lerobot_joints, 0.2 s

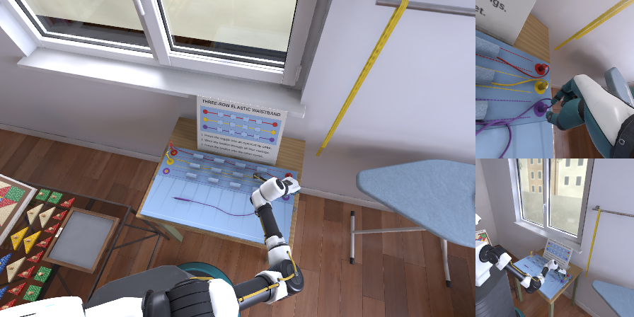R joints -6 48 87 9 -72 63, 343 -619 47, -19 -11 -98, 50 -86 0, 7, tips 15 31 124, 15 62 125, 6 43 74, -10 40 66, -22 39 60. Torso joints 359. Base. Camera 14 -294 1118, 46 -13 -88, -28 -96 -1
{"j1.pos": -6.5, "j2.pos": 48.5, "j3.pos": 87.2, "j4.pos": 9.3, "j5.pos": -72.2, "j6.pos": 63.2, "grip.pos": 7, "thumb_x.pos": 14.8, "thumb_y.pos": 30.8, "thumb_z.pos": 124.1, "index_x.pos": 15.3, "index_y.pos": 62.1, "index_z.pos": 125.5, "middle_x.pos": 6.0, "middle_y.pos": 43.4, "middle_z.pos": 74.3, "ring_x.pos": -9.9, "ring_y.pos": 40.3, "ring_z.pos": 66.0, "little_x.pos": -21.6, "little_y.pos": 38.9, "little_z.pos": 59.6, "t1.pos": 359.2, "forward.pos": 0.0, "left.pos": 0.0, "turn_left.pos": 0.0}

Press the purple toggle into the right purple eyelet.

{"j1.pos": -6.3, "j2.pos": 48.1, "j3.pos": 86.7, "j4.pos": 9.0, "j5.pos": -71.9, "j6.pos": 62.9, "grip.pos": 2, "thumb_x.pos": 14.8, "thumb_y.pos": 33.8, "thumb_z.pos": 124.1, "index_x.pos": 15.3, "index_y.pos": 57.1, "index_z.pos": 125.5, "middle_x.pos": 6.6, "middle_y.pos": 43.4, "middle_z.pos": 74.1, "ring_x.pos": -10.5, "ring_y.pos": 40.4, "ring_z.pos": 65.7, "little_x.pos": -21.8, "little_y.pos": 38.8, "little_z.pos": 59.7, "t1.pos": 359.2, "forward.pos": 0.0, "left.pos": 0.0, "turn_left.pos": 0.0}
